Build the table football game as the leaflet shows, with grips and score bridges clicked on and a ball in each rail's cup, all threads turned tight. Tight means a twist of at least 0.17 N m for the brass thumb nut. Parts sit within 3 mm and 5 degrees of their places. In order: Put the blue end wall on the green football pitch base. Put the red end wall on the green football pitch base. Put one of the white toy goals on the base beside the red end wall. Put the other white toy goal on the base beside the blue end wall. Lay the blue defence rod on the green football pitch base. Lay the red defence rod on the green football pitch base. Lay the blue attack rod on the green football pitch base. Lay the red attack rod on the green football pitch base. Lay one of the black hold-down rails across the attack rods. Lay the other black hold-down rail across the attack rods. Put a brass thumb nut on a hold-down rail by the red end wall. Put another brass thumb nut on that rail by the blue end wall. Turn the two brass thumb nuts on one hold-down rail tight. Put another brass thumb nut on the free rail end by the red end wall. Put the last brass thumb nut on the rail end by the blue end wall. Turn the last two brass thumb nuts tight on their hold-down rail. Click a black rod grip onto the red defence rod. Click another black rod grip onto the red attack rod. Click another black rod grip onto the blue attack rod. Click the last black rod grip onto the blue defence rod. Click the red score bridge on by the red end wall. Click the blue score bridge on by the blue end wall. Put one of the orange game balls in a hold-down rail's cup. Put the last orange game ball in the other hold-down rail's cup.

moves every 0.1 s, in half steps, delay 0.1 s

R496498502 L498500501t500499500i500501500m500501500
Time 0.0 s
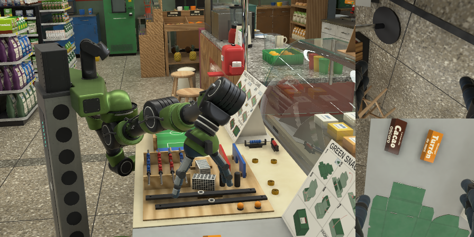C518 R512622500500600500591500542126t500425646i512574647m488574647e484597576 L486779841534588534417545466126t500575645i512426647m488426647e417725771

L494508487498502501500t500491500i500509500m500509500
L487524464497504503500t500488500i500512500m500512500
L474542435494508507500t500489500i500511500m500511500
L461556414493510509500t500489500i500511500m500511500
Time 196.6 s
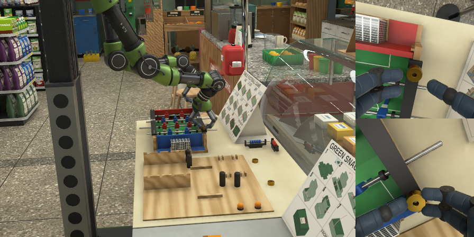C518 R524663727506600498595494469016t500483629i512517631m488515631e463579687 L517656817500600500599500517030t500524629i512477631m488476631e420589781

R497498499502500506500t500499500i500501500m500501500 L499536498499494498500t500495500i500505500m500505500
R498496501505500511500t500501500i500499500m500499500 L499530498i500505500m500505500
R498496501505500511500t500503499i500497499m500497499 L499518498t500495500i500505500m500505500
Rt500505497i500495498m500496498 L497508499t500495500i500505500m500505500
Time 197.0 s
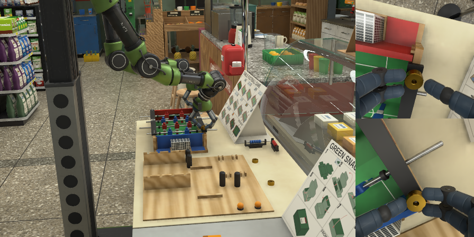C518 R524663727503600499595497469018t500482630i512518631m488516631e464578688 L517662817500600500598500520022t500520629i512481631m488480631e421589781

Rt500506497m500495498 Lt500500501i500505500m500505500
R497498499500506500500i500495498 L497500499500506500500t500502500i500500499m500505500
R497498499500534500500t500506497 L497500499500534500500t500498499i500502499m500501499
R498498501500566500500m500494498 L499500498500568500500t500494497i500503498m500501498
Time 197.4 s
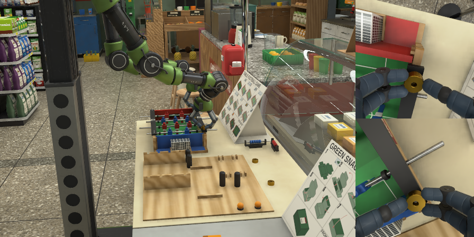C518 R524663727500600500595500468016t500483629i512517631m488516631e466578688 L517663816500600500598500519017t500519630i512484631m488485631e421589781

R498498501500594500500m500495498 L499500498502596499500t500492496i500504498m500502498
R498498501500614500500t500504498i500496498m500496498 L497498499500618500500
R498498501500628500500 L497498499500632500500
R497498499502636499500 L499498498499640498500i500504498m500503498
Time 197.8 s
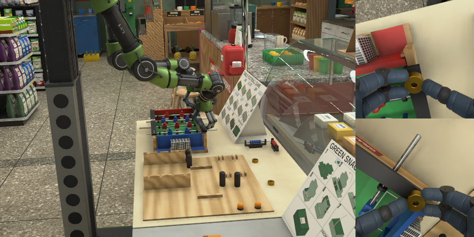C518 R524663727500600499567499426016t500483629i512517631m488515631e459582683 L517663816499600501595501468015t500517629i512484630m488485630e425589784

R499498498502640499500t500505497 L499498498497644499500
R499498498502640499500t500506497m500495497 L497498499497644499500
R499498498501636497500i500495498 L497498499498640501500
R499498498501624497500 L497498499498628501500
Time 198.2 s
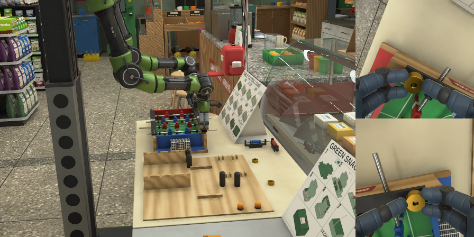C518 R524663727499600499488499401016t500482629i512516631m488515631e445587678 L517663816501600501537501407015t500517629i512484630m488485630e437586791

R499498498501612497500 L497496499499616503500
R499498498501586497500t500503498i500498499m500498499 L497496499499590503500t500497499i500502500m500502500
R497498499500552496500t500501500i500500499m500500501 L499496498499554503500t500501500i500501500m500501500
R497498499501522497500t500498500i500502500m500501500 L499498498501524502500t500502500i500499500m500499500
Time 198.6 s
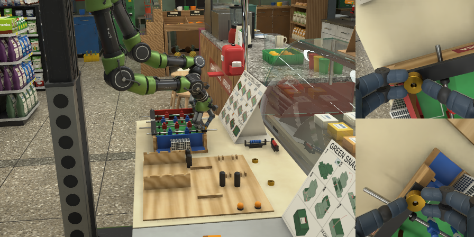C518 R524663727499600500427499432016t500482629i512516631m488515631e437588676 L516663816501600500466500406016t500517629i512484630m488484630e448582795

Rt500497500i500503500m500503500 L499498498t500503500i500497500m500497500
R497498499500484500500t500497500i500503500m500504500 L499498498501484502500
R497498499500448500500m500503500 L499498498500448500500
R497500499500418500500m500503500 L497498499500418500500
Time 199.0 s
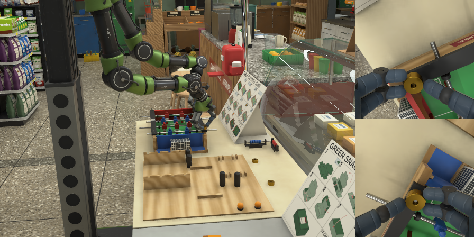C518 R524663727500600500422500438022t500479630i512519631m488518631e436588675 L517663816500600500458500409021t500520629i512481631m488482630e450581796

R497498499500392500500 L497498499500392500500m500499500
R497498499500376500500 L497498499500374500500t500501500i500499500m500498500
R500498500502362499500 L497498499500364500500
R500498500503358501500 L499498498499358498500
